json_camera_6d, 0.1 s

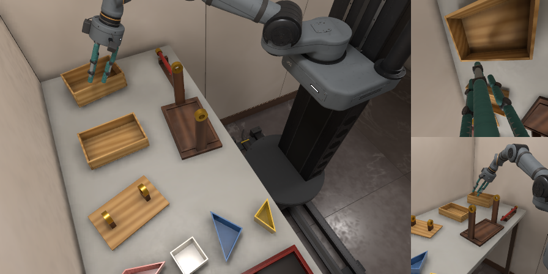R -383 -212 1035, -40 75 52, 31 -42 85, 41. Base. Camera 838, 1 -59 -81
{"arm": {"position": [-0.383, -0.212, 1.035], "rotation": [-0.860, -0.507, 0.063, 0.311, -0.423, 0.851], "gripper": 0.041}, "base": [0.000, 0.000, 0.000]}

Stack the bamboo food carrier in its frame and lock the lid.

{"arm": {"position": [-0.383, -0.210, 1.033], "rotation": [-0.860, -0.507, 0.060, 0.310, -0.425, 0.850], "gripper": 0.041}, "base": [0.000, -0.023, 0.000]}
